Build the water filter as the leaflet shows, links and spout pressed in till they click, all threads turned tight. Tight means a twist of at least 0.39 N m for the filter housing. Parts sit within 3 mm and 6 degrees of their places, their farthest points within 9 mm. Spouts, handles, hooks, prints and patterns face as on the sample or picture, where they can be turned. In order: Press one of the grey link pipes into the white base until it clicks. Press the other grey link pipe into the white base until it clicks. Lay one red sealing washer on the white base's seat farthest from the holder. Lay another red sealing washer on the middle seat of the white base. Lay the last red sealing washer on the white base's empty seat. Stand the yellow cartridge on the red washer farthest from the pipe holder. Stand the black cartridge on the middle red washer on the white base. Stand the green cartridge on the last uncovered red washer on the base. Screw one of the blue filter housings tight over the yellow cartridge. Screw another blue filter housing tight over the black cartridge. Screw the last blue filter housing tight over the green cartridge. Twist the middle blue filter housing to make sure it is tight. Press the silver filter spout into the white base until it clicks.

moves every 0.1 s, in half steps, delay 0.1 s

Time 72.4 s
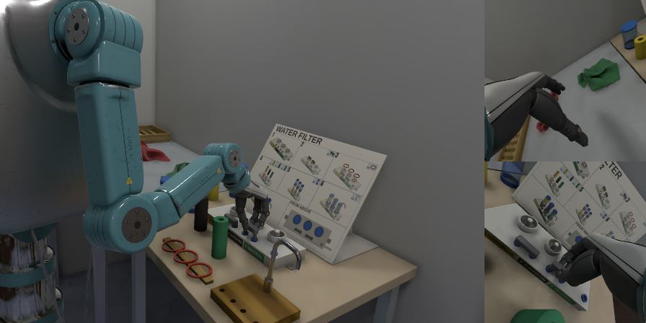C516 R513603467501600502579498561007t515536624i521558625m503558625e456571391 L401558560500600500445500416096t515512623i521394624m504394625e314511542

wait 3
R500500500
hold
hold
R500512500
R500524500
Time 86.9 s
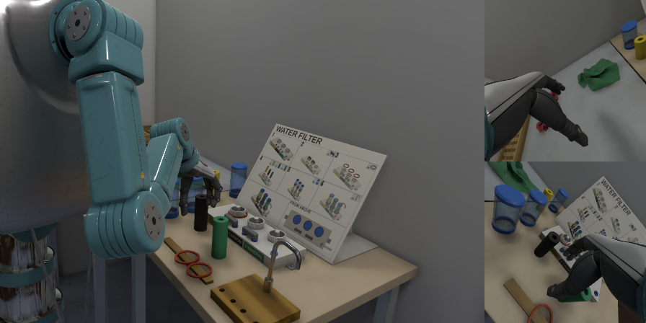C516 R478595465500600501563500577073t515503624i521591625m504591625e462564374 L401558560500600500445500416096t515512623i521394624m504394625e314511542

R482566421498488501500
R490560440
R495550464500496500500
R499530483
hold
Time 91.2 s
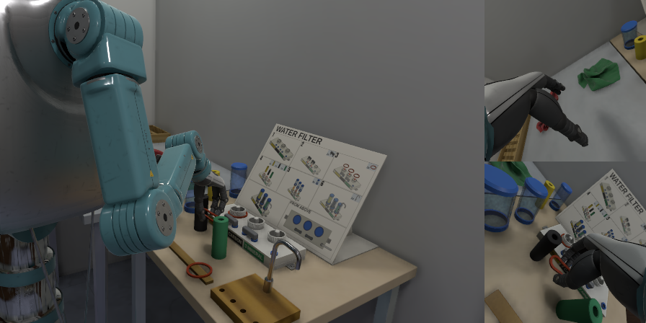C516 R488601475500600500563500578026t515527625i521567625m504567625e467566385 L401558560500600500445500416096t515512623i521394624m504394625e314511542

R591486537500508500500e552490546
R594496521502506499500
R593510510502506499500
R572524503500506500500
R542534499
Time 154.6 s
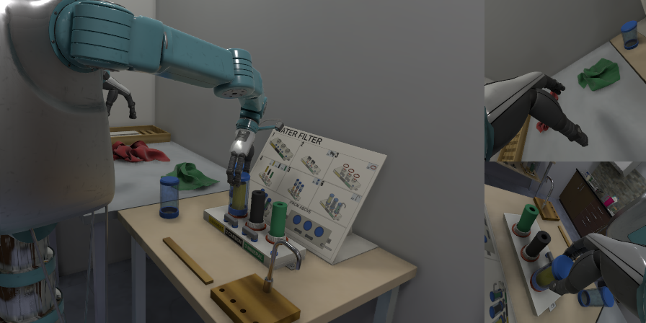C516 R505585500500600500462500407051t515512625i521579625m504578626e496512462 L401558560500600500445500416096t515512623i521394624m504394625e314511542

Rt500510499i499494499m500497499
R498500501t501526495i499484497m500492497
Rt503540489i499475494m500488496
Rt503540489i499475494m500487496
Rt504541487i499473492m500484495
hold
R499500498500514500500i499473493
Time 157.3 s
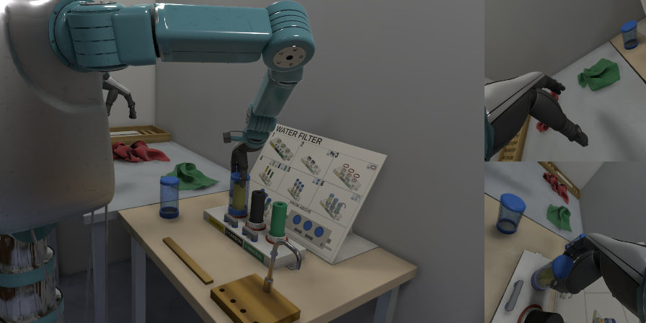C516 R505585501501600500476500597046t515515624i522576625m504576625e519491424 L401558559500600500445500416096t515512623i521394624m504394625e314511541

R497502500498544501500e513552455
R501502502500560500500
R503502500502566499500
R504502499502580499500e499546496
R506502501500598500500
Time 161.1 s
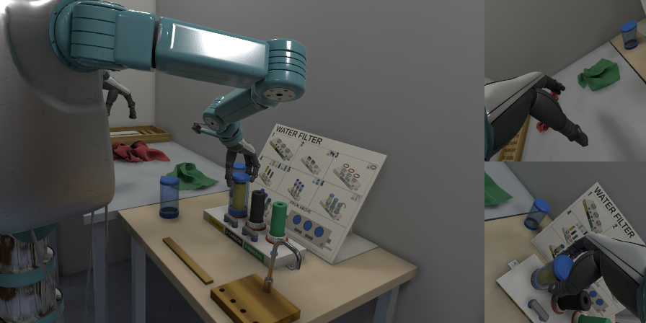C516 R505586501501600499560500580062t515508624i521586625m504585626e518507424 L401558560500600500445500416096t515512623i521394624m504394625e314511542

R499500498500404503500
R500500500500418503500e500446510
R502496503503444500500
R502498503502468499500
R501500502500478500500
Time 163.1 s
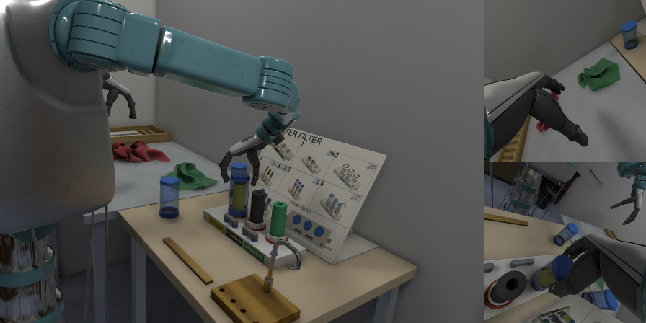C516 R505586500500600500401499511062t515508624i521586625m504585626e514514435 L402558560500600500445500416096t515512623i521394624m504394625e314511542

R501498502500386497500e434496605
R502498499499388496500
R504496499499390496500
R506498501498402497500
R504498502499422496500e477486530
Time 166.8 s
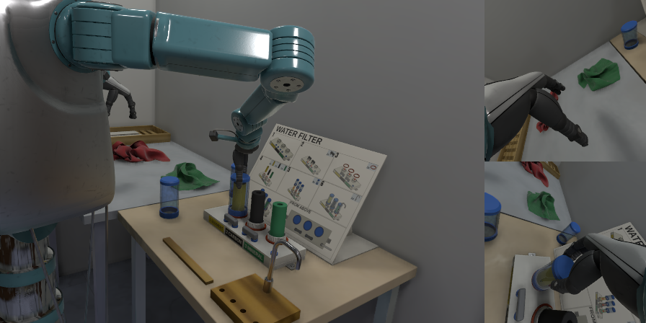C516 R505586501500600499510501599046t514514624i522575625m504576625e520503416 L402558560500600500445500416096t515512623i521394624m504394625e314511542

R502500499502604499500e488536544
R502500499500614497500
R502500499499618498500
R502500499500618500500e467532588
R502500499499618498500
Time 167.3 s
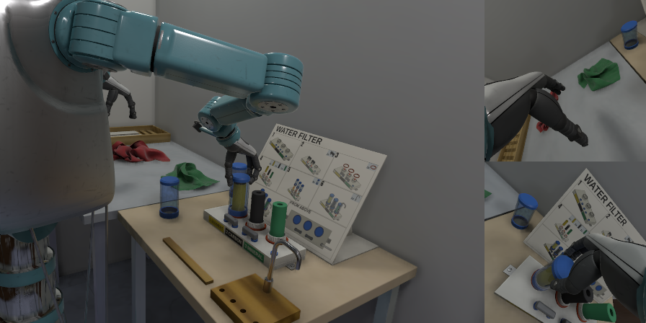C516 R505586501500600500587500549046t515514624i522576625m504576625e516514427 L401558560500600500445500416096t515512623i521394624m504394625e314511542

R500500497499612498500
R500500497497596500500e462526562
R499500498497570500500
R499500498499538498500
Rt505537490i499476493m500486496
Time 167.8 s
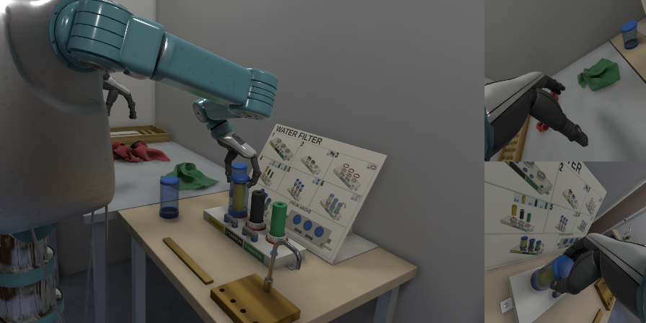C516 R506586501500600500592500462046t515514624i522575625m504576625e507521445 L402559560500600500445500416096t515512623i521394624m504394625e314511542

Rt504530493i499481495m500488497
hold
Rt502520497i499487498m500492499
Rt500505500i500497500m500498500
Rt499499500i500501500m500501500
Rt500499500
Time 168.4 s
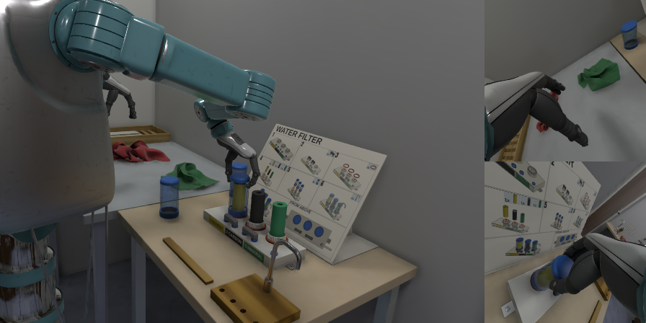C516 R506586501500600500590500457050t516512625i522577626m504577626e506521446 L401558560500600500445500416096t515512623i521394624m504394625e314511542

Rt500499500i500501500m500502500
Rt500498500i500502500m500502500
Rt499494500i500506500m500507500
Ri500509499m500507499
Rt499498500i499505500
Rm500501500
R500498500500496500500t500502500
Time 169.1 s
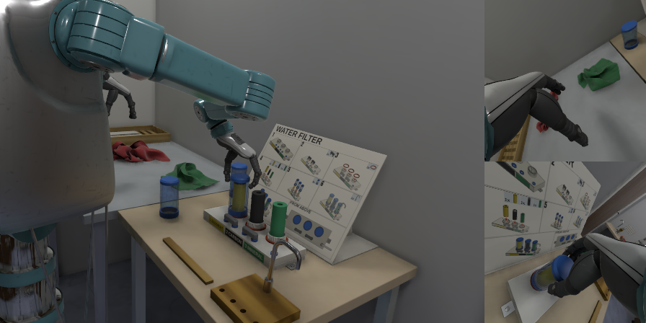C516 R505586501500600500590500457064t515506625i522586625m504585625e506521446 L401558560500600500445500416096t515512623i521394624m504394625e314511542

R500500500500486500500
R500500500500464500500
R501500502500428500500
R501500502500396500500e542466436
R500500500500384500500
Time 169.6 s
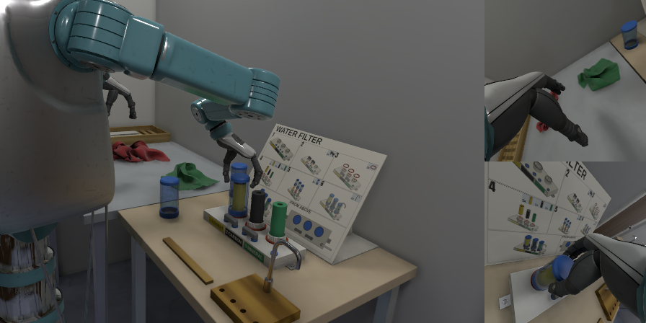C516 R505586501500600500599500485062t515508625i521585626m504585626e510520441 L401558560500600500445500416096t515512623i521394624m504394625e314511542

R497500500498382501500
R497500500498380501500e532466413
R497498500501382502500
R499498498501388502500e518460434
R499500498501396502500
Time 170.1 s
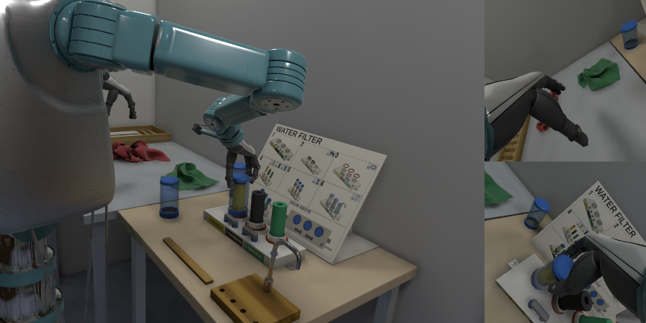C516 R505587501501600499560500580062t515508625i521585626m504585626e519510420 L401558560500600500445500416096t515512623i521394624m504394625e314511542

R501498502501420502500
R502498503501446502500
R501500502501458502500
R500500500501462502500e498462524
R503500500500462500500e498466527
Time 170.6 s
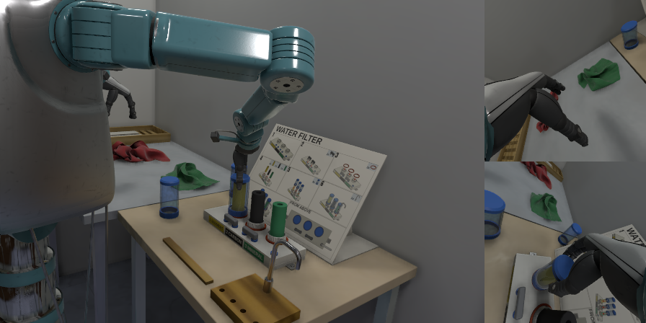C516 R504587501500600500496500600062t515508625i521585626m504585626e520501416 L401558560500600500445500416096t515512623i521394624m504394625e314511542

R504498502499462498500e498494511
R500500500499458498500
R499500498500450500500e499554486
R499502498500446500500e496564488
R499500498500446500500e494554505
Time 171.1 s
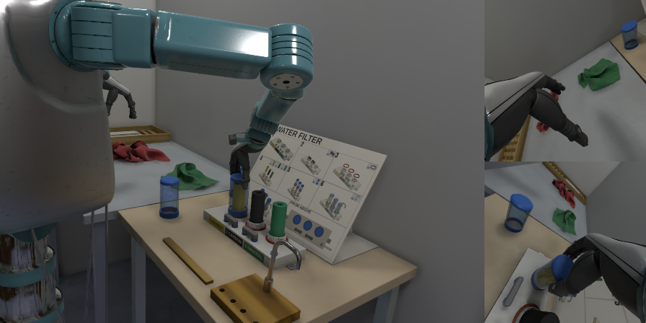C516 R505586501501600500459501591062t515508625i521585626m504585626e520503418 L401558559500600500445500416096t515512623i521394624m504394625e314511542

R500498500500436500500e489550521
R500500500500412500500
R499502498500390500500
R499500498500380500500
R500500500500380500500
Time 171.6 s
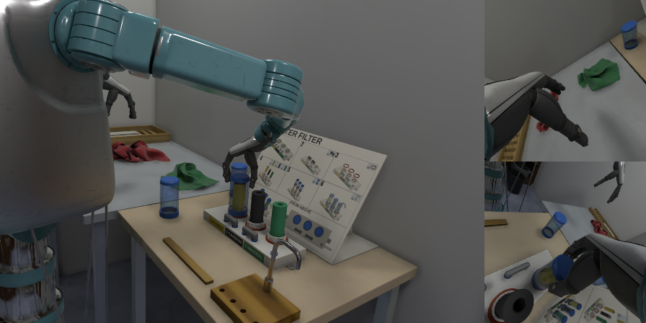C516 R505587500500600500409500542062t515508625i521585626m504585626e516516428 L402558559500600500445500416096t515512623i521394624m504394625e314511542

R500500500499380498500e436496624
R500500500498380497500
R504496502499380496500
R506498501500386497500e445488567
R506498501499404496500
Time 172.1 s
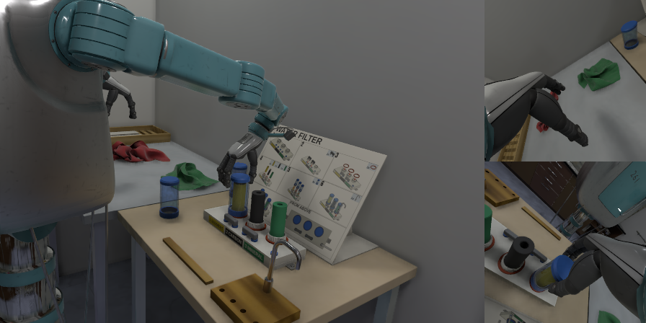C516 R504587500499600501421499438062t515508625i521585626m504585626e500517457 L401558560500600500445500416096t515512623i521394624m504394625e314511542

R506498501499430496500
R503498500499464498500
hold
hold
hold
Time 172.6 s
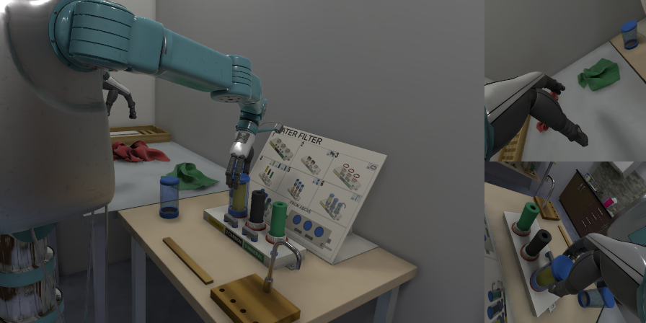C516 R505586500499600500463499407062t515508625i521585626m504585626e495515462 L401558560500600500445500416096t515512623i521394624m504394625e314511542

hold
R500500500502500499500t500504500i500496500m500495500
hold
R500500500t500504500i500496500m500494500
R500500500499504498500t500504500i500495500m500494500
R500502500500522500500t500499500i500495500m500494500
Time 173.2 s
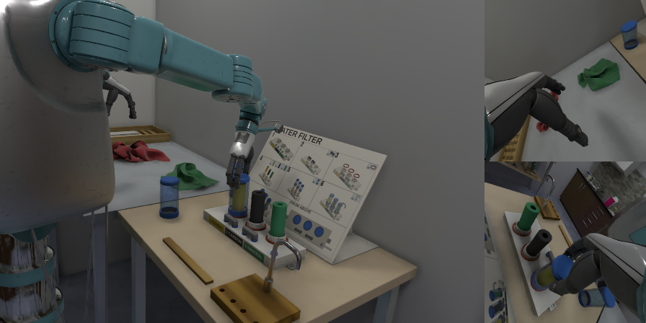C516 R505586500500600500462500407054t515511625i521581626m504579626e496514462 L401558560500600500445500416096t515512623i521394624m504394625e314511542

R500502500500546500500i500495500m500499500
R500502500500578500500t500501500i500499500m500498499
R498502501502602499500t501516498i500491498m500493498e543502455
R498502501503614500500t502532494i500481496m501488497
R498500501501616502500t503540488i499474493m501485495
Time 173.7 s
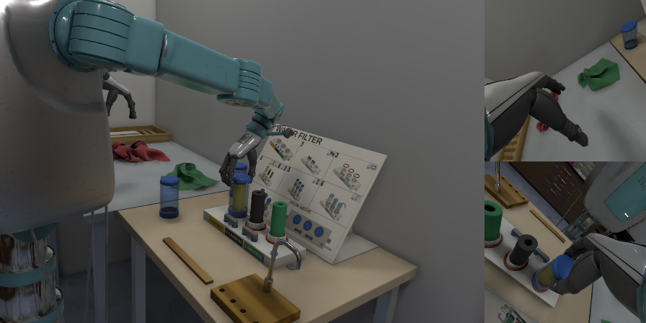C516 R505587500501600500415501448048t515513624i521577625m504577625e500516457 L401558560500600500445500416096t515512623i521394624m504394625e314511542

R500500503501616502500e565496393
R500500503503616500500t504541487i498473492m500482495
R500498503503618500500t504540488
R500498503503614500500e536480395
R500498503503598500500
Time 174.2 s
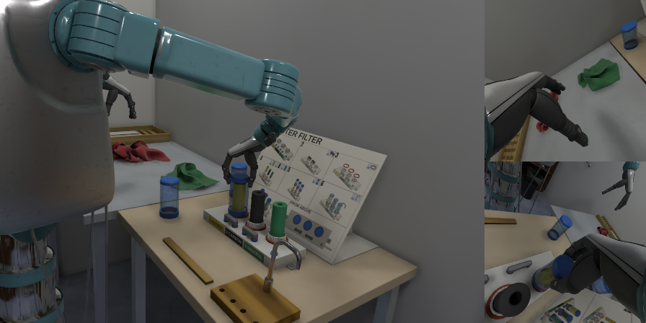C516 R505587500501600499413501550046t515515624i521576625m503576625e516515429 L401558559500600500445500416096t515512623i521394624m504394625e314511542

R501498502503582500500
R502500503503574500500e510462467
R503500500503566500500
R503498500501558502500
R501500502500554500500e502498483
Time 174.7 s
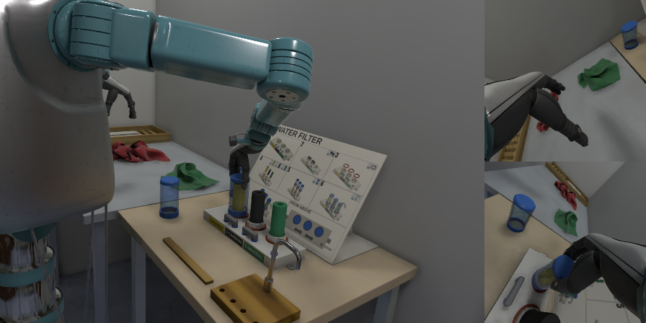C516 R504587501501600500466500594046t513515624i521576625m503576626e520507416 L401558560500600500445500416096t515512623i521394624m504394625e314511542

R501500502500554500500e499526476
R503500500500560500500t508541488i499474493e495548474
R503500500500576500500e489566478
R506500501502590499500t511541488
R507498500502590499500t515541488
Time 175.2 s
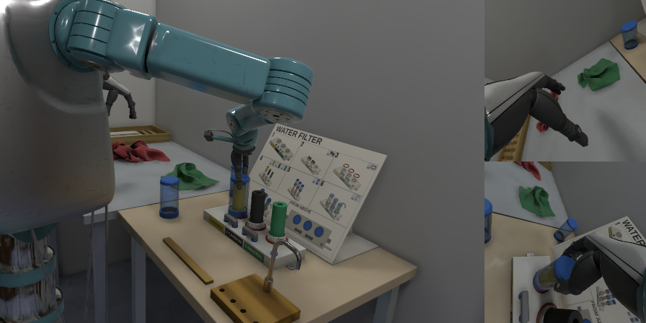C516 R504587501500600499522501598045t504515623i524574625m504577626e519514411 L401558560500600500445500416096t515512623i521394624m504394625e314511542

R509498498502582499500t523540488m500481494
R512498496500558497500t529540488m499480494
Rt530541487i495476492m500483494
Rt531541487
Rt528540487i495473491m500488496
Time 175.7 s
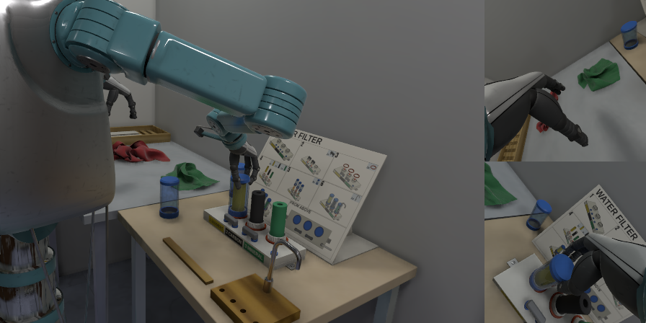C516 R506587501501600501563498577040t502517623i525574625m504572625e516522414 L402558559500600500445500416096t515512623i521394624m504394625e314511542

hold
R490498503
Rt528540486
R490498503500502503500
R490498503500488503500
R488498504498474501500
R488498504498480501500
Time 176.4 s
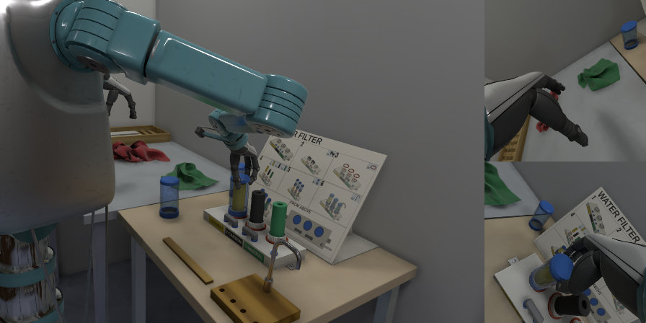C516 R506587500501600501557499582041t506517623i523575625m503571625e517521413 L402558559500600500445500416096t515512623i521394624m504394625e314511542

hold
Rt523540486i497470491m501490497
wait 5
Rt513521496i499485497m500495498
Rt499500500i500499500m500499500
Rt500499500i500501500m500501500
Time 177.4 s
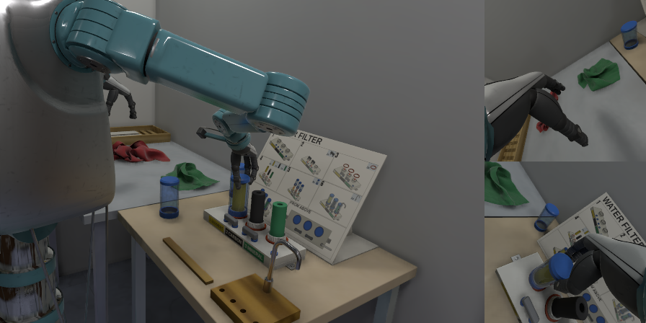C516 R507587500501600500551499586042t508516624i520576625m503571625e517520412 L402558559500600500445500416096t515512623i521394624m504394625e314511542

Rt502499500i500502500m500502500
Rt503499500i500502500m501502500
R491500504t503498500i500502500m501502500
Rt506493500i500507500m501508500
Rt508492501i500508500m502512500
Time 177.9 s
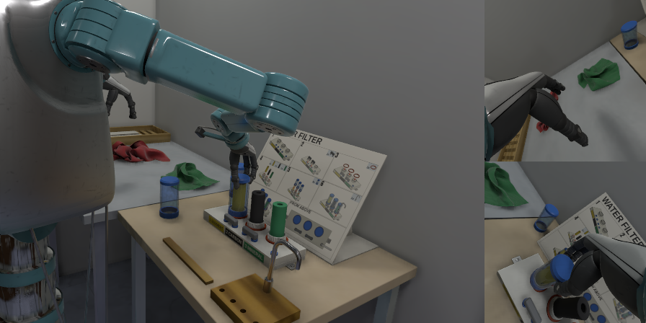C516 R506587501501600501553499585050t507512623i520580625m503576625e517521413 L401558559500600500445500416096t515512623i521394624m504394625e314511542

Rt507495501i500505500
Rt503500501i501500500m501504500
Rt501503500m500499500
R500498500
R500496500t500502500i500499500
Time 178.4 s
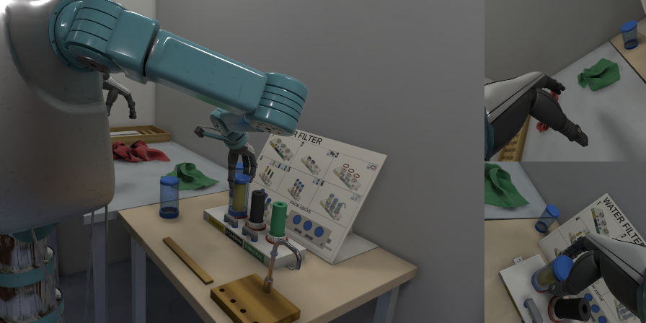C516 R505587501501600500552499585063t515508624i521585626m504586625e517521413 L401558560500600500445500416096t515512623i521394624m504394625e314511542

R500494500
hold
R500498500
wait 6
Rt500505500i500495500m500495500
hold
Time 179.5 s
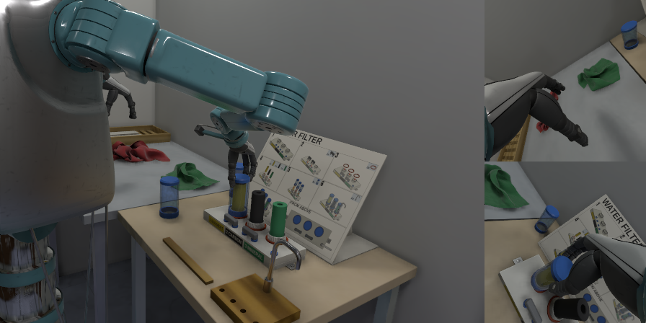C516 R505586501501600500552499585061t515509624i521585626m504585625e517520413 L401558560500600500445500416096t515512623i521394624m504394625e314511542

Ri500495500m500495500
Rt500499500i500495500m500495500
R500500500i500495500m500495500
Ri500498500m500495500
Rt500509499i500495499m500497499
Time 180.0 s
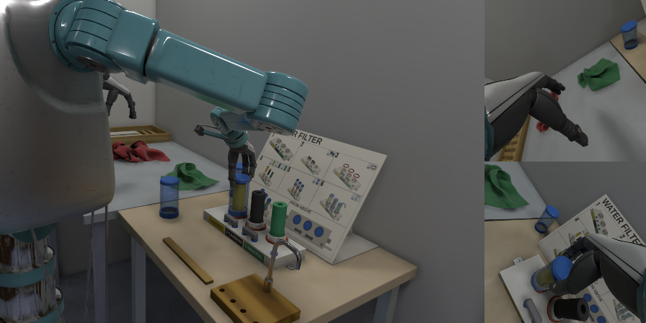C516 R505586501501600500552499585052t515510624i521577626m504577626e517520413 L402558560500600500445500416096t515512623i521394624m504394625e314511542

Rt501525496i499485497m500493498
Rt503538491i499476494m500488496
Rt503540489i499474493m500486496
Rt504541488i499472492m500484495
hold
R500500500500504500500i499472492
R500500500500512500500
R500500500500520500500
R502500499500526500500
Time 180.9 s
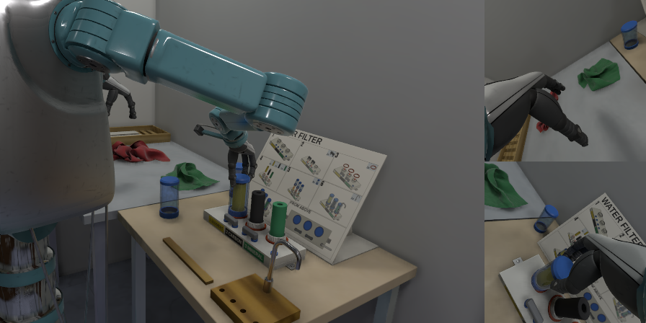C516 R505586501500600500555500583047t514514624i522576625m503576625e517521413 L401558560500600500445500416096t515512623i521394624m504394625e314511542

R502500499500522500500
hold
Rt511541488
hold
hold
R503500498500510500500t513541487m500483495
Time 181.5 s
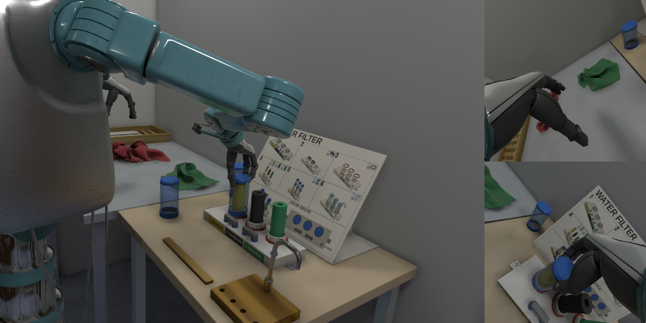C516 R504586502500600501565499576046t509514624i522575625m504577625e516523416 L401558560500600500445500416096t515512623i521394624m504394625e314511542

R505500496500522500500
R505500496499522498500
Rt516541487
hold
hold
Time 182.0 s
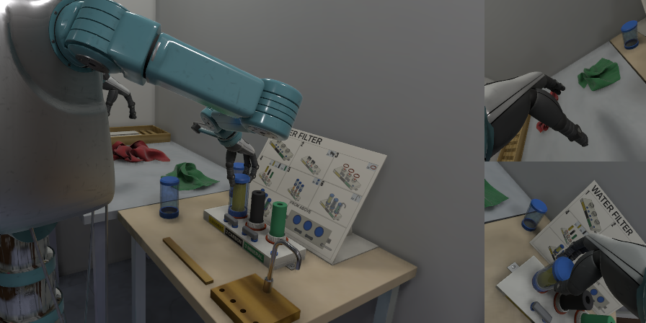C516 R504586502501600501572499570046t507514624i523574625m505577625e515524417 L401558560500600500445500416096t515512623i521394624m504394625e314511542

R504500495500488500500t519541487
R504500495500472500500
R503500498498478501500t519542487
R502500499
hold
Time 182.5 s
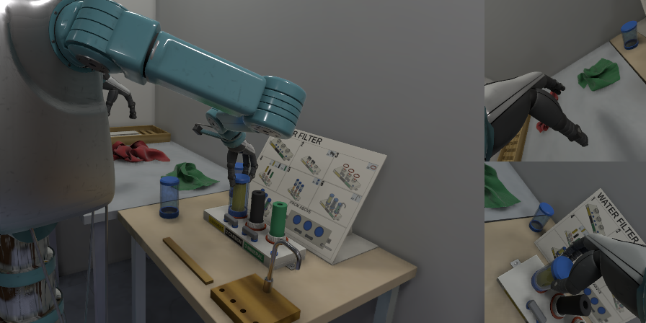C516 R505586501500600501560499580046t514514624i523575625m504576625e516522414 L402558559500600500445500416096t515512623i521394624m504394625e314511542

hold
Rt510532493i498479495m500488497
Rt503511499i499493499m500496499
Rt500499500i500501500m500501500
Rt500499500i500501500m500501500
Rt501499500i500502500m500502500
